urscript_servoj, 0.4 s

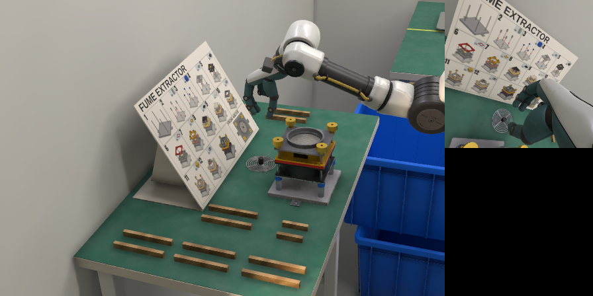R joints 29 18 87 -2 -83 29, 559 -401 192, 0 0 -100, 84 -55 -1, 27, tips 15 26 125, 23 68 125, 6 68 125, -10 40 66, -21 39 60. Torso joints 438. Base. Camera 451 970 893, 13 -85 -50, -99 -12 -6
servoj([0.5000, 0.3070, 1.5100, -0.0287, -1.4525, 0.5043])
rq_move(184)
set_thumb([0.015, 0.026, 0.125])
set_index([0.023, 0.068, 0.125])
set_middle([0.006, 0.068, 0.125])
set_ring([-0.010, 0.040, 0.066])
set_little([-0.021, 0.039, 0.060])
set_torso([0.438])
set_base([0.000, 0.000, 0.0000])

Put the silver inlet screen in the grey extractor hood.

servoj([0.4804, 0.3088, 1.5561, -0.0298, -1.4737, 0.5102])
rq_move(183)
set_index([0.024, 0.068, 0.125])
set_base([0.032, -0.010, 0.0001])
